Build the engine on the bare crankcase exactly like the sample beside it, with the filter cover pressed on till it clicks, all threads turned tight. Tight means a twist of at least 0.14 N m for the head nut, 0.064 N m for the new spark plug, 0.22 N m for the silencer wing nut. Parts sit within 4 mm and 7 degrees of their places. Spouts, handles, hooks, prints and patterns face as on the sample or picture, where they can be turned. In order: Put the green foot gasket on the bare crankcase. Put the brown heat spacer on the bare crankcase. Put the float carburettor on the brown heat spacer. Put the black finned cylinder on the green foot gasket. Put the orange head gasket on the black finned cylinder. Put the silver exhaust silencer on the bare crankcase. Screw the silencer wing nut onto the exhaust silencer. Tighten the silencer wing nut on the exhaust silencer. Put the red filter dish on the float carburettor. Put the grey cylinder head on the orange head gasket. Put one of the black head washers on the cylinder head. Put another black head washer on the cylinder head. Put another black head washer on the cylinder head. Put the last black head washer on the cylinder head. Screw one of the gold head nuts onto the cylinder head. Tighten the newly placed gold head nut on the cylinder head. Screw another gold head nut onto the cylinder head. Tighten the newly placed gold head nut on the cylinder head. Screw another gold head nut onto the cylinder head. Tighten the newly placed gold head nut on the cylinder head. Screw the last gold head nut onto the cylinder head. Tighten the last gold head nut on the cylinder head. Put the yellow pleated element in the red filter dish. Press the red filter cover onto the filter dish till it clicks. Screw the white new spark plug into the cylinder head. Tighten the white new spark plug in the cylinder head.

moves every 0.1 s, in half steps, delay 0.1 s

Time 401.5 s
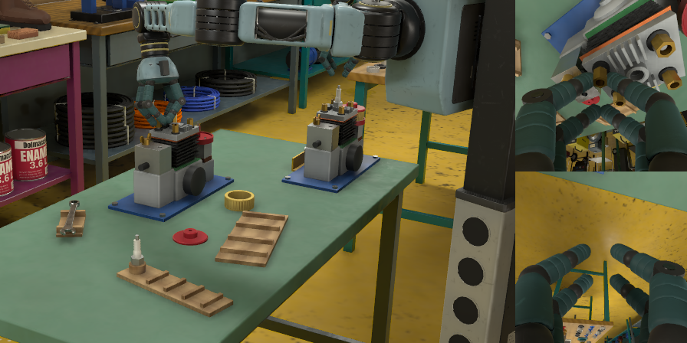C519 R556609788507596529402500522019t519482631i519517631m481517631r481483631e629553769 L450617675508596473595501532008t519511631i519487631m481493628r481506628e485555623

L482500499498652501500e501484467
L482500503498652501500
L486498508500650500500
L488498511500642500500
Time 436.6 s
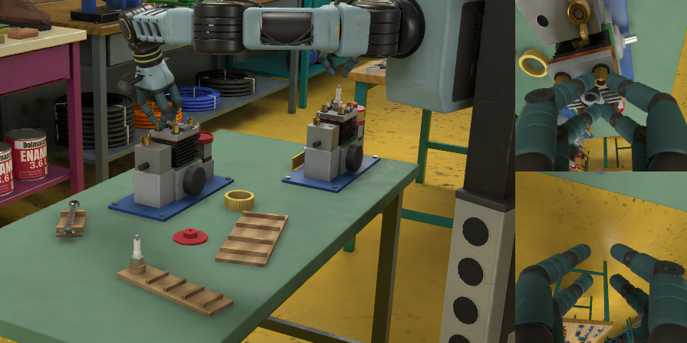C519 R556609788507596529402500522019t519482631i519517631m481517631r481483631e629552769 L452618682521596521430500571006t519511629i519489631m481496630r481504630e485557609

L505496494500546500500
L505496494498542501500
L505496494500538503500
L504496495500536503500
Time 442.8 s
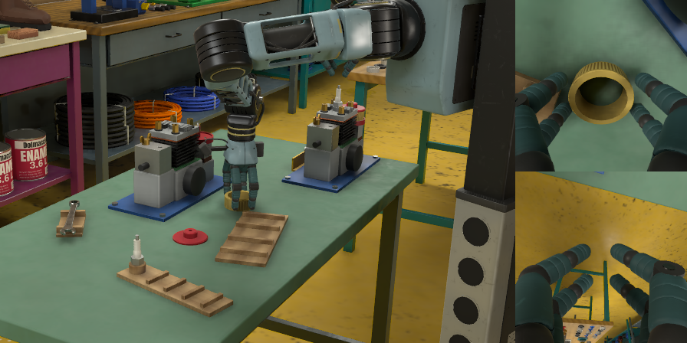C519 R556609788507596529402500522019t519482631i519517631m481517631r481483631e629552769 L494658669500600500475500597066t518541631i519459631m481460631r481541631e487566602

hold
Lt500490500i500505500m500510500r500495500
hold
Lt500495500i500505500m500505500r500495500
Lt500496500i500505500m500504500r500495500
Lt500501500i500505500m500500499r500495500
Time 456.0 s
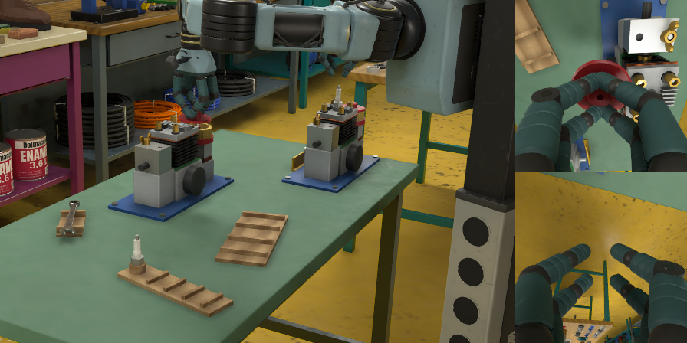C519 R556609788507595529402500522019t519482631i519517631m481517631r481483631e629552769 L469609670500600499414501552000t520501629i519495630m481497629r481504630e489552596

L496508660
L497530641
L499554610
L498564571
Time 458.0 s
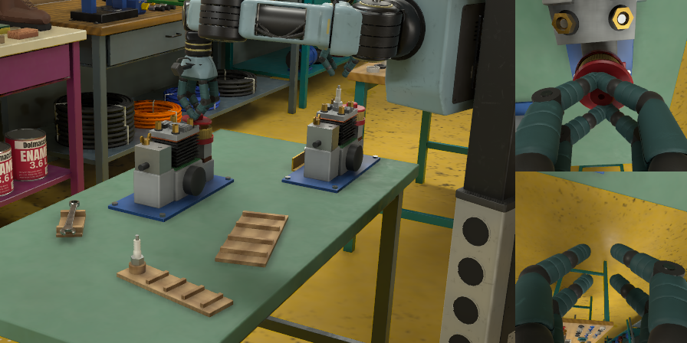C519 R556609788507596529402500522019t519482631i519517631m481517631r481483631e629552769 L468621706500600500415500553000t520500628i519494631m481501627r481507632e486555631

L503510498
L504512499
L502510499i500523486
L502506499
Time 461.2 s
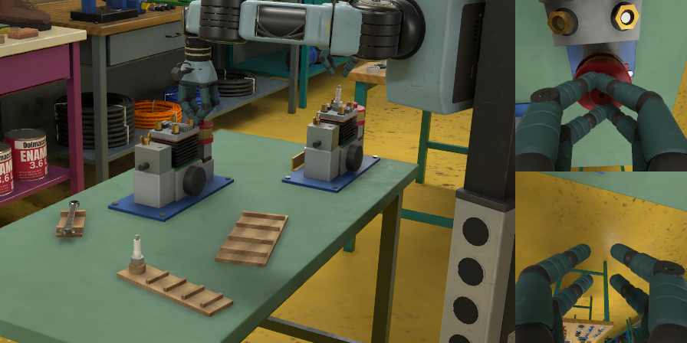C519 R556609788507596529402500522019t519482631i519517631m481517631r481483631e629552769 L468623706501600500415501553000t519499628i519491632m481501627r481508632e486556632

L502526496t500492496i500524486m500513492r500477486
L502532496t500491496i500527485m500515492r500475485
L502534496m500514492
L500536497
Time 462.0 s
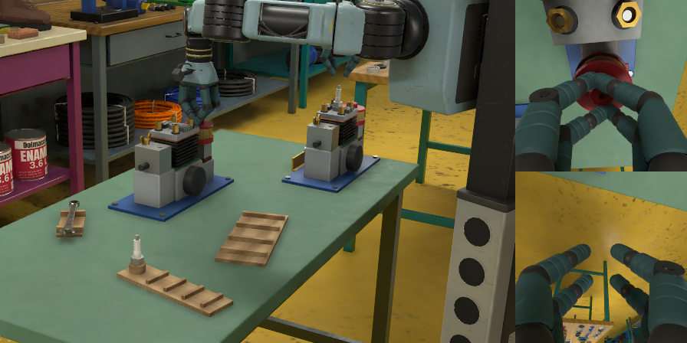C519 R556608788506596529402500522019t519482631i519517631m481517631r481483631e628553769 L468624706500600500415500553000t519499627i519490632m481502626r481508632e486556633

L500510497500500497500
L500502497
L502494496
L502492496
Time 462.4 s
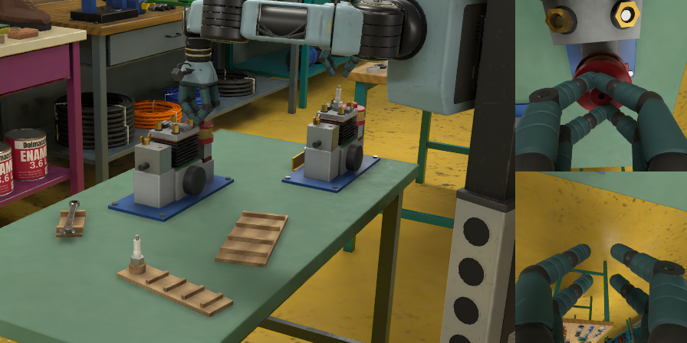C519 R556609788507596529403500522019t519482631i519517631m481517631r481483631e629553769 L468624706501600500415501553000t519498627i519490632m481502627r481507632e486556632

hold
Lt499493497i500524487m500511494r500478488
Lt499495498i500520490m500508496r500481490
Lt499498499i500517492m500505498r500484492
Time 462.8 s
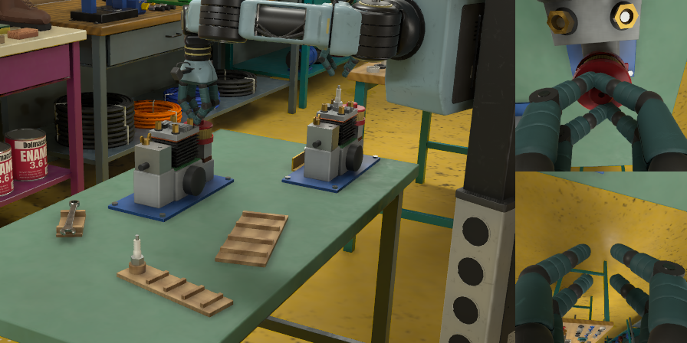C519 R556609788507596529403500522019t519482631i519517631m481517631r481483631e629552769 L468623706502600500415501553000t519499628i519490632m481501627r481508632e486555632

Lt500499500i500514494m500503500r500485493
Lr500485493
Lt500505501i500507495m500496501r500492495
Lt500517503i500494498m500483503r500506498
Lt500525503i500485499m500476503r500516499
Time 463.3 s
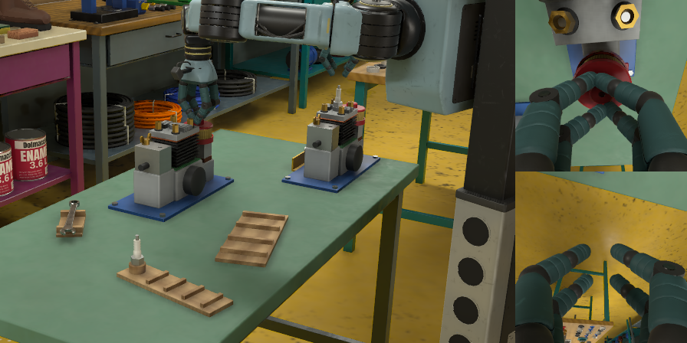C519 R556609788507596529402500522019t519482631i519517631m481517631r481483631e629552769 L468623706502600500415501553000t519502629i519490632m481497629r481509632e486555632

Lt500523502i500483500m500479502r500518500
hold
Lt500505499m500493500
hold
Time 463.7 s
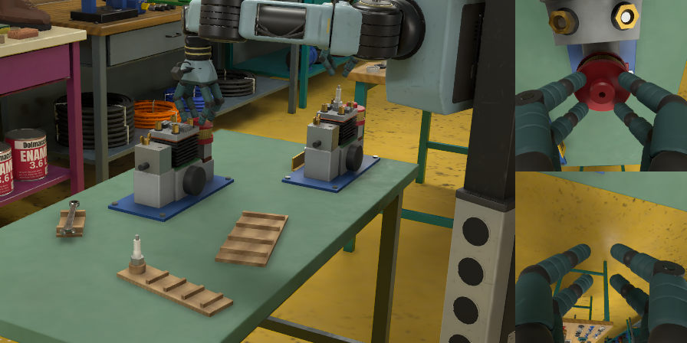C519 R556609788507596529402500522019t519482631i519517631m481517631r481483631e629552769 L468623706502600500415501553034t519526632i519476631m481477631r481524632e486555632

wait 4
L503500500
hold
hold
L504500502
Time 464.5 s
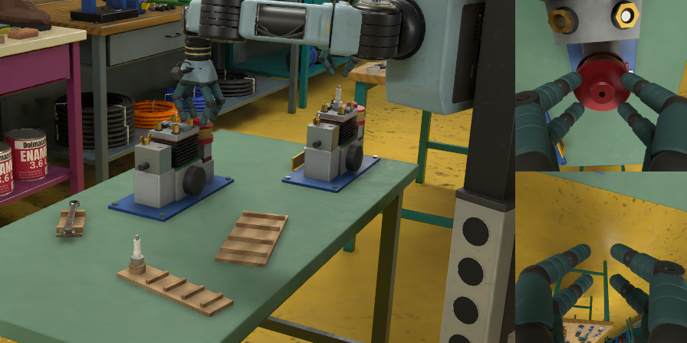C519 R556609788507596529402500522019t519482631i519517631m481517631r481483631e629552769 L468623706502600500415501553037t519527631i519473631m481474631r481527632e486555632

L504500502
L506502505
L506502505
L507504510500500503500
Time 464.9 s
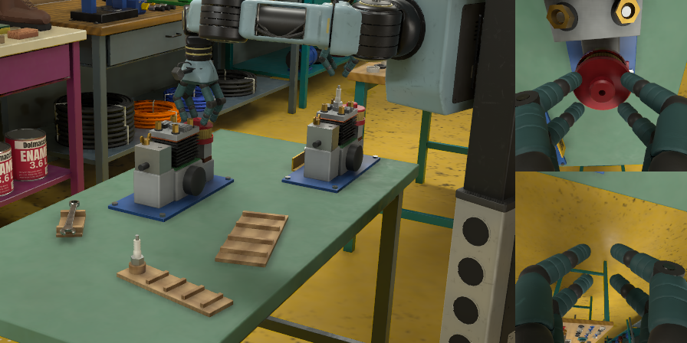C519 R556609788507596529402500522019t519482631i519517631m481517631r481483631e629552769 L469623706502600500415501553037t519527631i519473631m481474631r481527632e486555633

L508504511
L508504511
L510504510
L508502507501500502500
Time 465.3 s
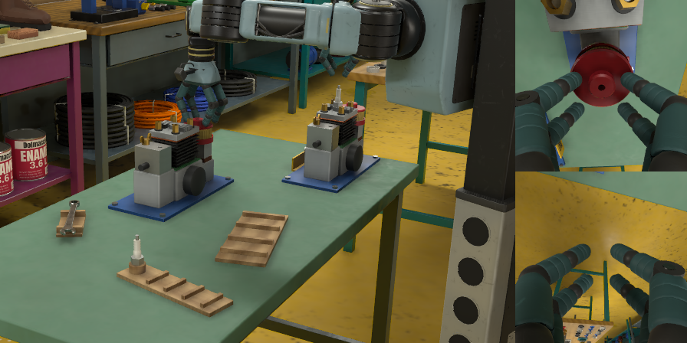C519 R556609788507596529402500522019t519482631i519517631m481517631r481483631e629552769 L470624708501600500415501553037t519527631i519473631m481474631r481527632e487556634

L505502504
hold
hold
Lt499500501
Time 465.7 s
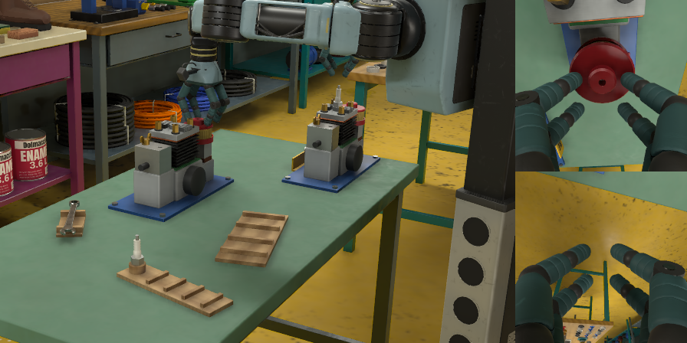C519 R556609788507596529402500522019t519482631i519517631m481517631r481483631e629552769 L471624709500600500415500553037t519527631i519474631m481474631r481527632e487556635

hold
hold
L503504500t500495500i500505500m500505500r500494499
hold
Lt500494500m500505500
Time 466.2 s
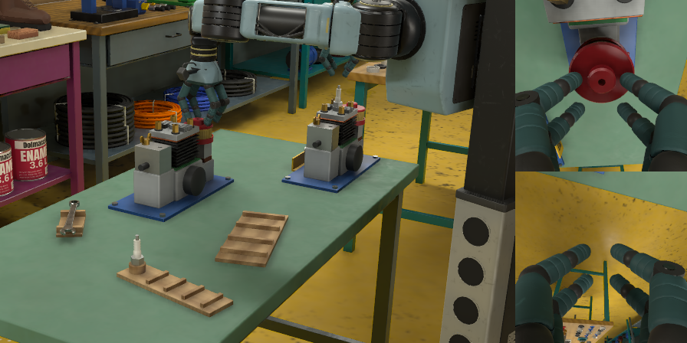C519 R556609788507596529402500522019t519482631i519517631m481517631r481483631e629552769 L471624710500600500415500553033t519525631i519475631m481476631r481523631e487556635

L502504499t500494500i500505500m500505500r500495500
L502502499t500494500i500505500m500505500r500496500
L502500499t500494500i500505500m500505500r500496500
L502496496t500494499i500499500m500505500r500495500
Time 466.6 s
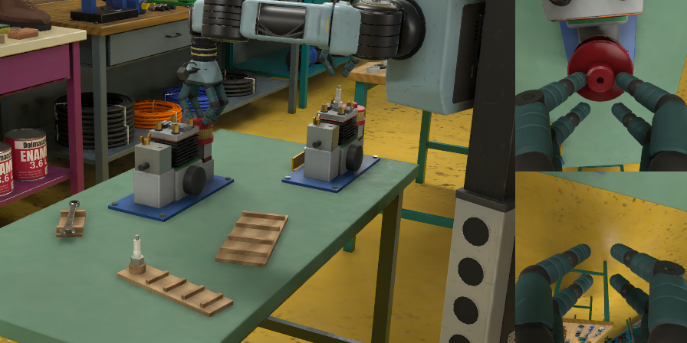C519 R556609788507596529402500522019t519482631i519517631m481517631r481483631e629552769 L471624710499600500415499553026t519521632i519479631m481481631r481519631e487556636

L502494496t500498499i500499500m500505500
Lm500505500r500496500
Lm500505500r500496500
L502496499m500505500r500496500
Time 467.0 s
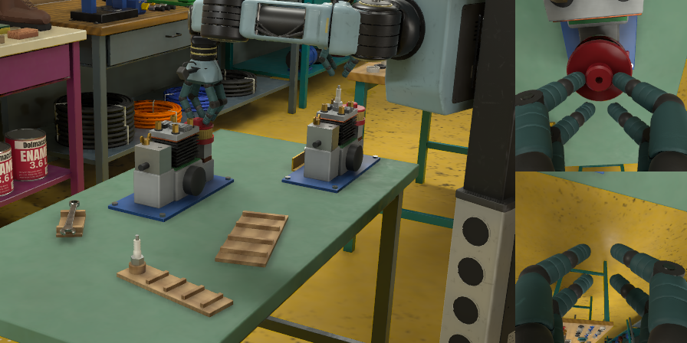C519 R556609788507596529402500522019t519482631i519517631m481517631r481483631e629552769 L471623710500600500415500553026t519519631i519477632m481487631r481514631e487555635

Lm500505500r500496500
Lm500505500r500496500
Lm500505500r500496500
Lm500505500r500496500
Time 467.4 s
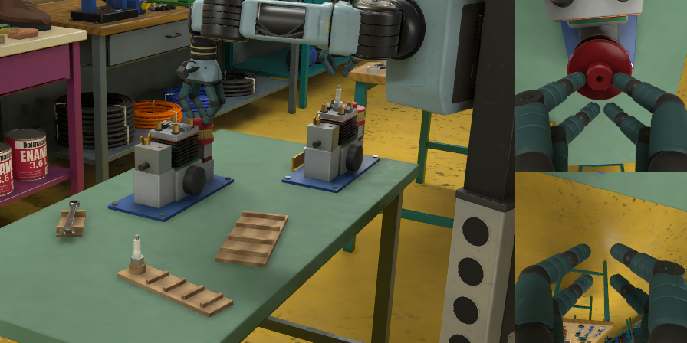C519 R556609788507596529402500522019t519482631i519517631m481517631r481483631e629552769 L471623710500600500415500553026t519519631i519477631m481492631r481510631e487555635

L502496499t500501500r500495500
L502494499r500495500
L502492499t500496499i500507498m500506497r500495498
L502492499t500491498i500515496m500514493r500488494
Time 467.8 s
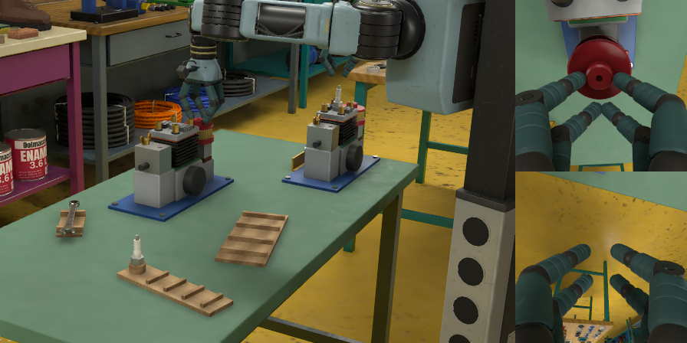C519 R556609788507596529402500522019t519482631i519517631m481517631r481483631e629552769 L471623710500600500415500553025t519519631i519478631m481494632r481507632e487555635

Lt500496500i500505500m500502499r500497499
L500496497t500500501i500498501r500497500
Lt500498500i500504499m500508497r500491497
Lt500497499i500506498m500511496r500490496
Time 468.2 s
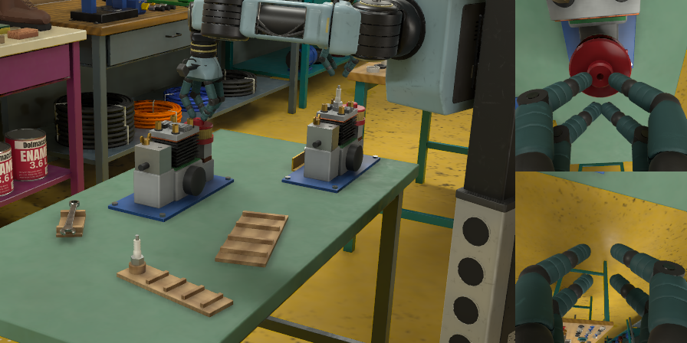C519 R556609788507596529402500522019t519482631i519517631m481517631r481483631e629552769 L471622710500600500415500553016t519515631i519483631m481494632r481507632e487555635

Lt500496498i500508497m500512495r500490495
Li500506498r500490495
L502492499t500499500i500504499m500508496r500492496
L502480499t500503501i500498501m500498498r500501498
L500458490t500507502i500493502m500488499r500511499
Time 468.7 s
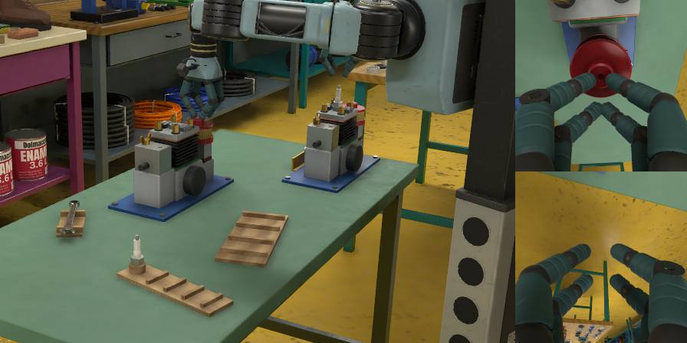C519 R556609788507596529402500522019t519482631i519517631m481517631r481483631e629552769 L471622710500600500415500553008t519512629i519488629m481495632r481507632e487555635

L500438473502500499500t500508501i500492502m500486499r500513499
L495430439504498499500t500506501r500512500
L490438403506496498500m500493500
L484458370508496497500
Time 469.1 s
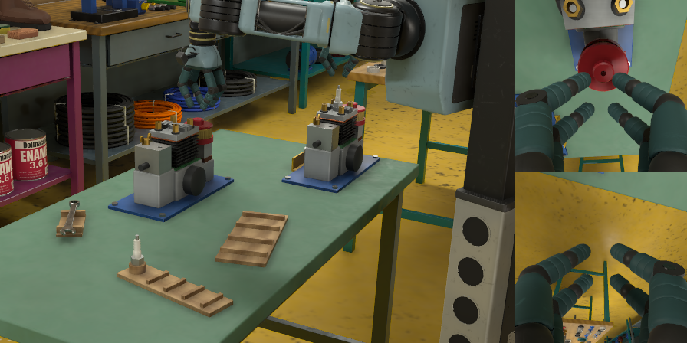C519 R556609788507596529402500522019t519482631i519517631m481517631r481483631e629552769 L470612704500600502415499552022t519520631i519481631m481482631r481518631e485551625

L482480351508496494500
L481498343508496494500i500499500
L482512341508494494500
L484520340508494494500
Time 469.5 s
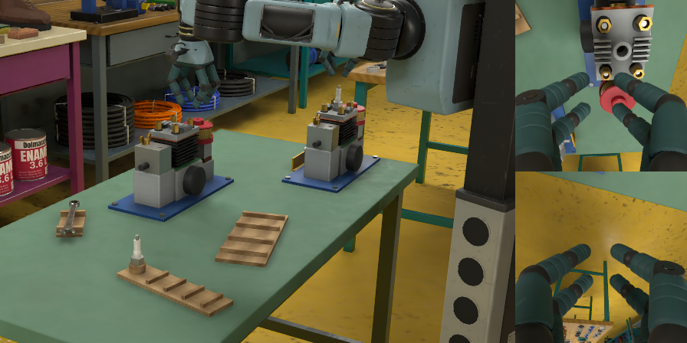C519 R556609788507596529402500522019t519482631i519517631m481517631r481483631e629552769 L467608684502600506413499550023t519520631i519481631m481480631r481520631e486552606

L485526342508494494500
L485532342508494494500
L485536345508494494500
L485536345506494495500
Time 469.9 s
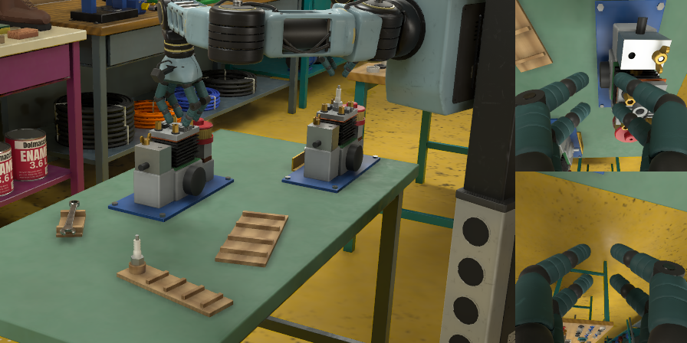C519 R556609788507596529402500522019t519482631i519517631m481517631r481483631e629552769 L463612658505599512412498547024t519520631i519480631m481480631r481520631e495556582

L483536346506494495500e579520419
L483536346508496497500e578524430
L484536347508496497500
L484536347508496494500
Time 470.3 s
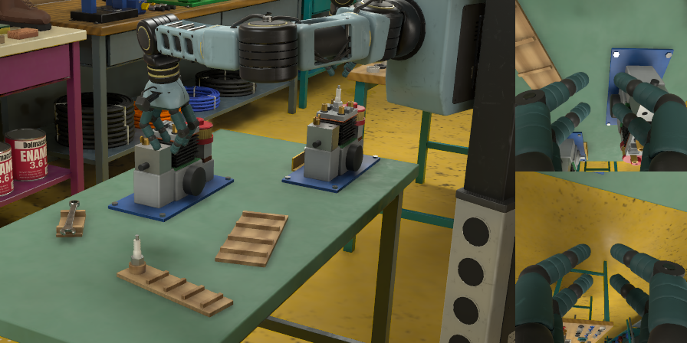C519 R556609788507596529402500522019t519482631i519517631m481517631r481483631e629552769 L459619629507598518410499544024t519520631i519480631m481480631r481520631e511561564

L484536347508494494500
L484538347506494495500
L486542349508494497500e537512480
L488550362505494496500
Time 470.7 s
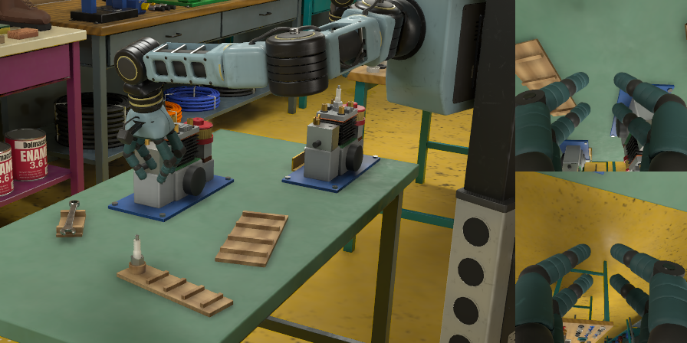C519 R556609788507596529402500522019t519482631i519517631m481517631r481483631e629552769 L456625607510597523409499541024t519520631i519480631m481480631r481520631e519562559

L489558384505496496500
L493556416
L496548451500498500500
L499532478
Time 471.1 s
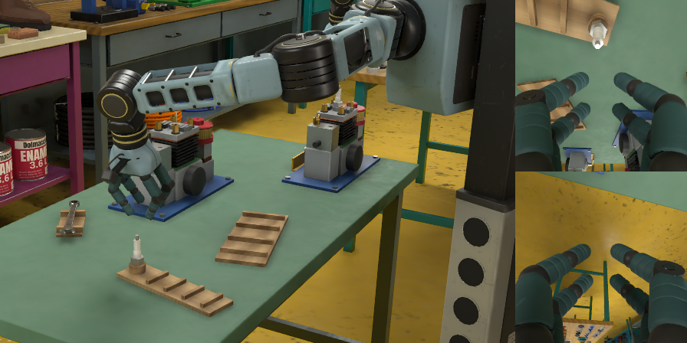C519 R556608788507595529402500522019t519482631i519517631m481517631r481483631e629552769 L453635585512595527408500539024t519520631i519480631m481480631r481520631e520563558

L501516492
hold
hold
hold
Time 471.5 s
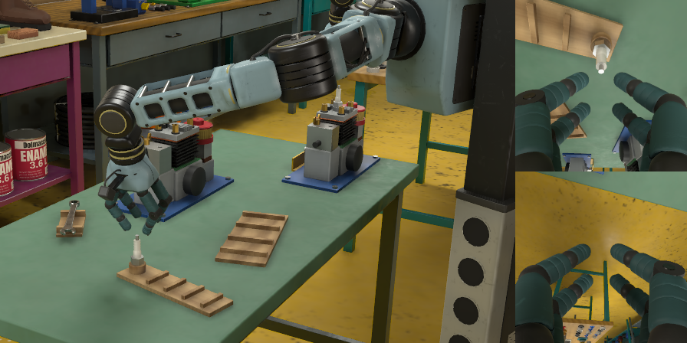C519 R556609788507596529402500522019t519482631i519517631m481517631r481483631e629552769 L453638583511596527408500538024t519520631i519480631m481480631r481520631e520563558

hold
hold
L502498503
L504498505
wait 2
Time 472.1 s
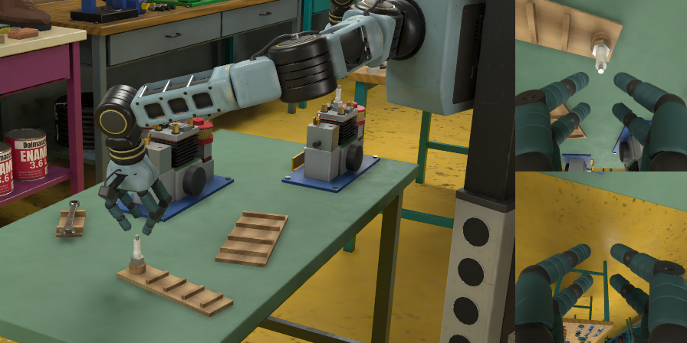C519 R556609788507595529402500522019t519482631i519517631m481517631r481483631e629552769 L453638584511596527408500538024t519520631i519480631m481480631r481520631e520563558

hold
L503510500
L503524500
L503542500
L502550499
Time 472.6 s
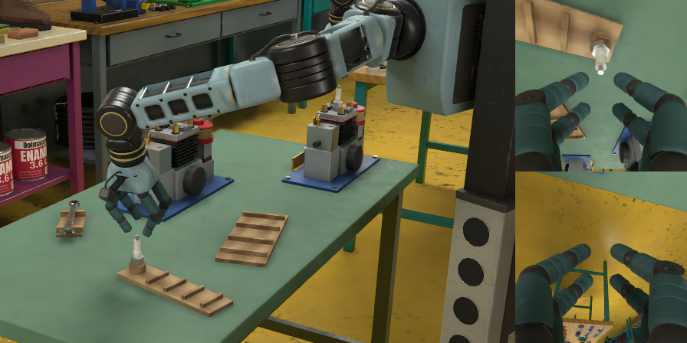C519 R556609788507596529402500522019t519482631i519517631m481517631r481483631e629552769 L453641584511596527408500538024t519520631i519480631m481480631r481520631e519563559

L502546499e487510510
L502536499e489510508
Le494506505
L504508499
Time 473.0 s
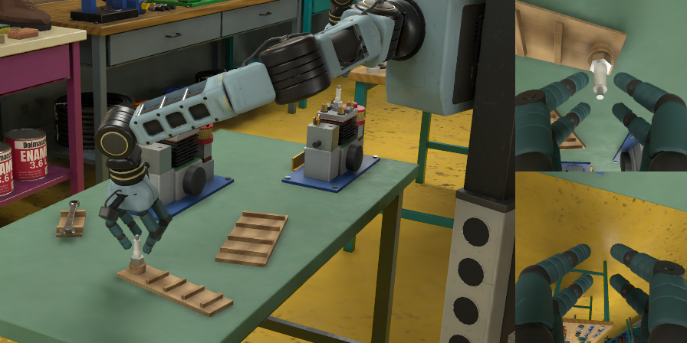C519 R555609788507596529402500522019t519482631i519517631m481517631r481483631e629553769 L453648584511596527408500538024t519520631i519480631m481480631r481520631e517565560

hold
hold
hold
Lt500495500i500504500m500504500r500491500
hold
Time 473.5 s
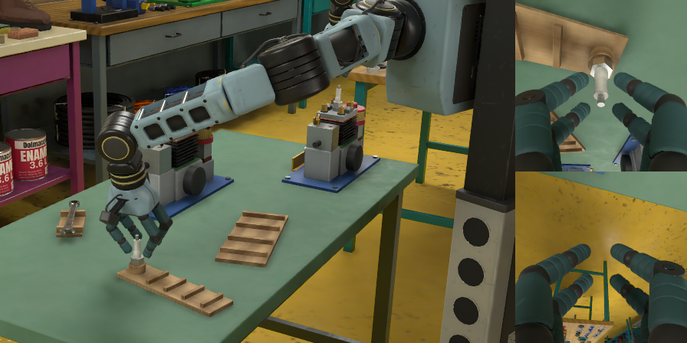C519 R556609788507596529402500522019t519482631i519517631m481517631r481483631e629552769 L453649584511596527408500538024t519520631i519480631m481480631r481520631e517565561

Lt500495500i500504500m500504500r500496500
Lt500495500i500504500m500504500r500496500
Lt500495500i500504500m500504500
Li500504500m500504500
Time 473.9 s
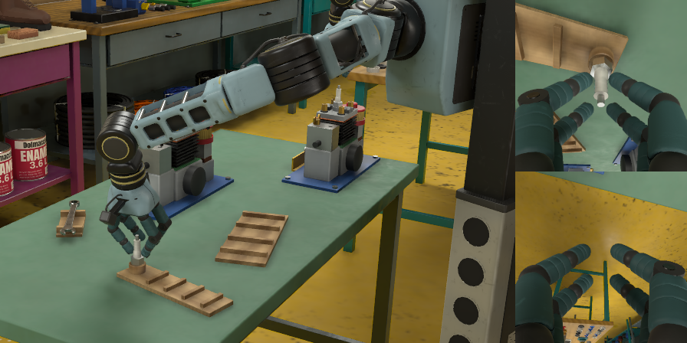C519 R556609788507595529402500522019t519482631i519517631m481517631r481483631e629552769 L453649584511596527408500538014t519515631i519484631m481485631r481514631e517565561

Lt500498499i500503499m500502499r500498499
Lt500495497i500509496m500507497r500492497
Lt500491495i500515493m500512494r500487494
Lt500490495i500515493m500513494r500487494
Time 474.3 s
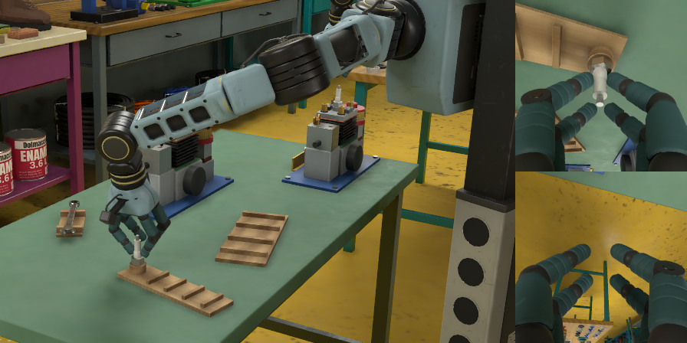C519 R556609788507596529402500522019t519482631i519517631m481517631r481483631e629552769 L453649584511596527408500538010t519512631i519486631m481489630r481510630e517565561

L503494500t500490496i500515494
L503486500
L503478500
L503472500m500508497
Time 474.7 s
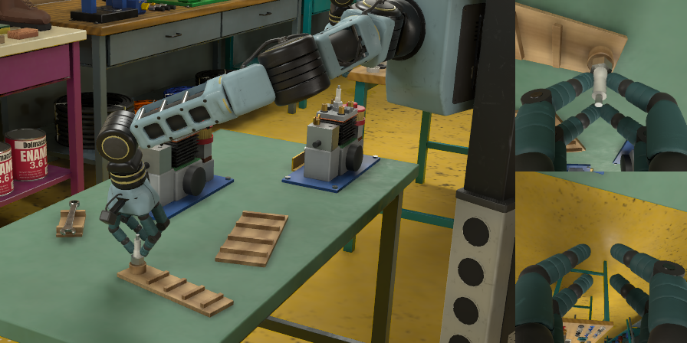C519 R556609788507595529402500522019t519482631i519517631m481517631r481483631e629552769 L453649584511596527408500538008t519511630i519487630m481493628r481505628e517565560

L504464505
L501450512500496500500
L502432533497484500500
L502418563494468499500
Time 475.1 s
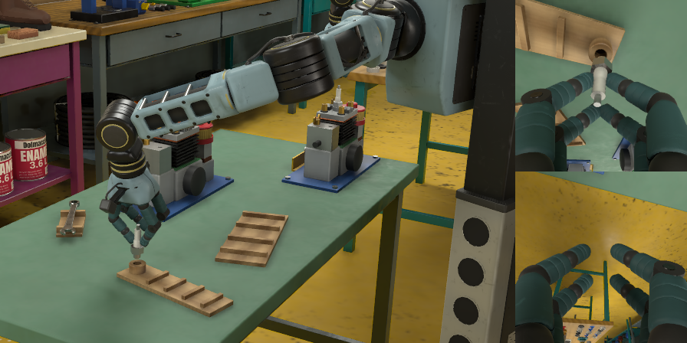C519 R556609788507595529403500522019t519482631i519517631m481517631r481483631e629552769 L453643584511596527407500538008t519511630i519487630m481493628r481505628e519564559

L502412593492454499500e506494495
L502412618489442498500e494492502
L501418633489434498500e478492511
L502426640492430499500e463488520
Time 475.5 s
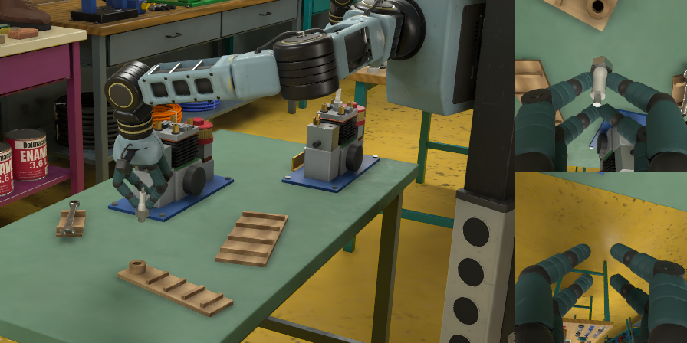C519 R556609788507595529403500522019t519482631i519517631m481517631r481483631e629553769 L453629597505597524401502516008t519511630i519486630m481493628r481505628e521562558

L501432643493428500500e453488527
L501436646496426501500e443488537
L502438648497426502500e432488550
L502438648500424503500
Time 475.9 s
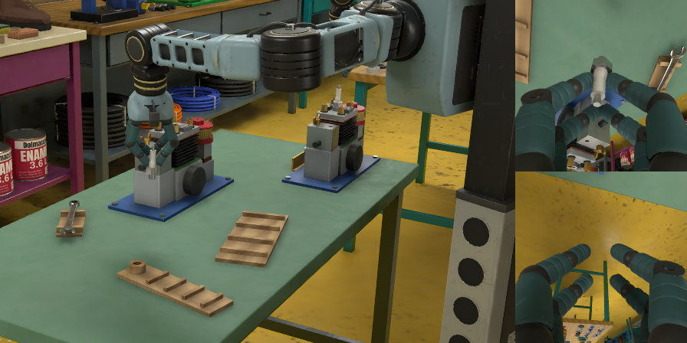C519 R556609788507595529402500522019t519482631i519517631m481517631r481483631e628553769 L453618621496598519403501475008t519511630i519486630m481493628r481505628e514560562

L502438648501424504500t500492497i500516493
L502440648502424506500
L503444649503424508500
L503448649506424508500
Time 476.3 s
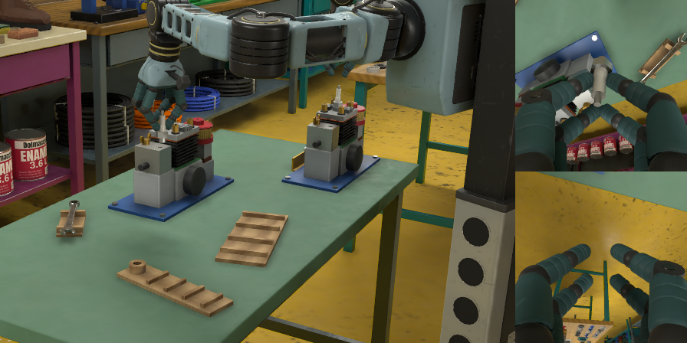C519 R556609788507595529402500522019t519482631i519517631m481517631r481483631e629553769 L453608646487598514423499436008t519511630i519487630m481493628r481505628e501557573

L503460649507424510500
L504474646510426510500e443470629
L503500629510436510500
L502528598509450508500
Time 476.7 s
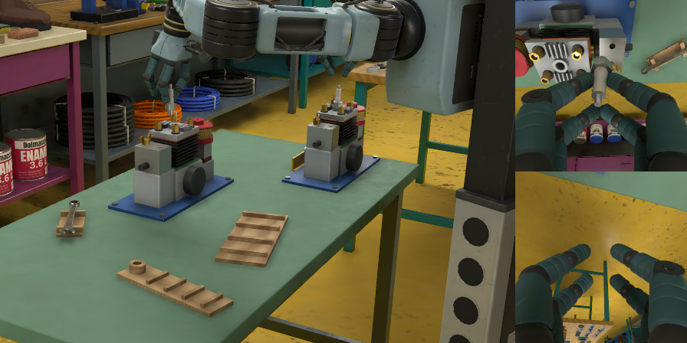C519 R556609788507595529402500522019t519482631i519517631m481517631r481483631e629553769 L453601674476597508462498408008t519511630i519487630m481493628r481505628e488552598

L502546560506468505500
L501548529
L502536509502494503500
L502520499
